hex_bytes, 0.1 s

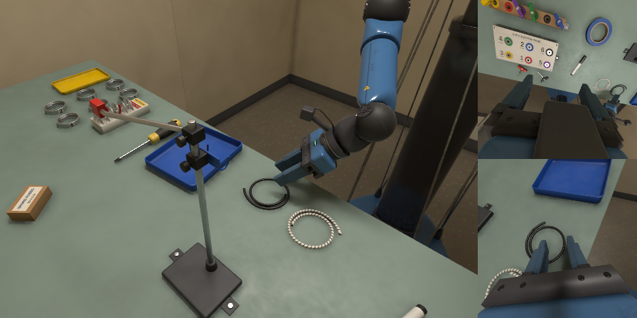R 91 489 518, -73 68 11, 15 0 99, 37. L 305 198 71, 0 100 0, -78 0 63, 94. Camera 530, -1 65 76, 100 1 0

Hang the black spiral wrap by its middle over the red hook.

7F281080180080080099E800800800800800800000
